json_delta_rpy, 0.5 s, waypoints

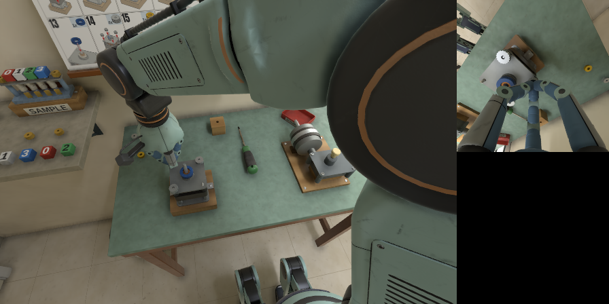R 363 277 138, 0 0 -100, 96 28 0, 0, tips 0 -5 147, 6 4 147, -5 5 146. Base. Camera 53 195 571, 57 -12 -81, -20 -98 0

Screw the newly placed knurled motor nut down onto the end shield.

{"arm": {"position": {"x": -0.1, "y": 0.6, "z": -8.0}, "rotation": {"roll": -0.2, "pitch": -0.1, "yaw": -67.9}, "thumb": {"thumb_x": 0.0, "thumb_y": 9.3, "thumb_z": -4.4}, "index": {"index_x": -11.8, "index_y": -7.9, "index_z": -7.4}, "middle": {"middle_x": 11.0, "middle_y": -8.0, "middle_z": -7.3}}}
